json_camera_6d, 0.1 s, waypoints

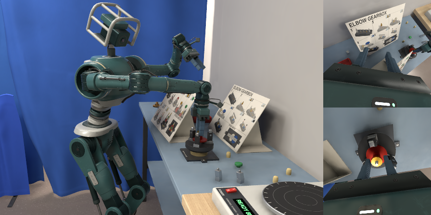R 177 113 1546, -4 97 23, 17 24 -96, 37. L 222 -226 1883, 59 79 -19, -51 18 -84, 50. Base. Camera 580, 3 -97 -23
{"right": {"position": [0.177, 0.113, 1.546], "rotation": [0.985, -0.005, 0.171, 0.168, 0.235, -0.957], "gripper": 0.037}, "left": {"position": [0.222, -0.226, 1.883], "rotation": [0.627, -0.591, -0.507, -0.511, 0.179, -0.841], "gripper": 0.050}, "base": [0.000, 0.000, 0.000]}

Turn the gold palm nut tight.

{"right": {"position": [0.178, 0.113, 1.546], "rotation": [0.636, -0.154, 0.757, 0.771, 0.178, -0.611], "gripper": 0.037}, "left": {"position": [0.221, -0.227, 1.884], "rotation": [0.632, -0.585, -0.509, -0.510, 0.181, -0.841], "gripper": 0.050}, "base": [0.000, 0.000, 0.000]}
